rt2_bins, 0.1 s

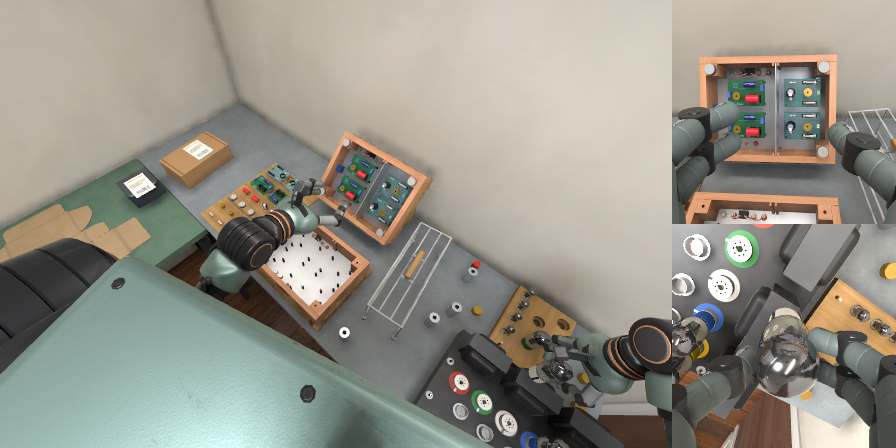R 371 -345 1058, 0 0 -100, 95 31 0, 30, tips 0 -24 144, 12 23 146, -12 24 146. L 474 214 1193, 90 -19 -38, -25 -96 -10, 59, tips 0 39 146, 12 -37 147, -12 -37 147. Base. Camera 118 23 1681, 50 25 -83, 43 -90 -1

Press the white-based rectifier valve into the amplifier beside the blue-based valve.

0 128 129 128 128 128 128 224 128 128 128 128 128 128 128 128 128 128 129 128 128 128 128 135 128 128 128 128 128 128 128 128 128 128 128 128
